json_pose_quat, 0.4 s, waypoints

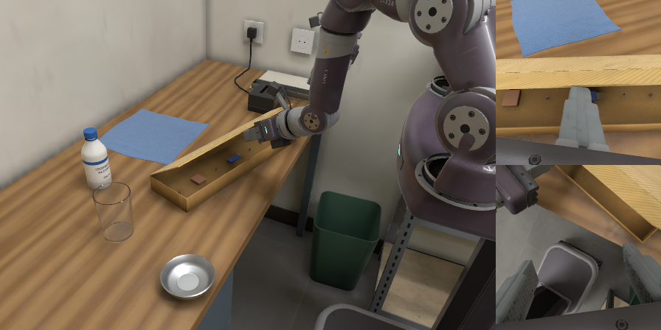R 365 -182 219, 22 38 -90, 59 -79 -19, 94. L 495 -34 112, 79 -24 -57, -40 -90 -17, 0. Camera 188 767 615, 29 -77 -57, -92 -39 6
{"right": {"position": [0.365, -0.182, 0.219], "rotation": [0.151, -0.931, -0.291, -0.164], "gripper": 0.094}, "left": {"position": [0.495, -0.034, 0.112], "rotation": [0.021, 0.857, -0.222, 0.465], "gripper": 0.000}}

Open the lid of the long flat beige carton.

{"left": {"position": [0.542, -0.050, 0.151], "rotation": [0.021, 0.856, -0.222, 0.466]}}
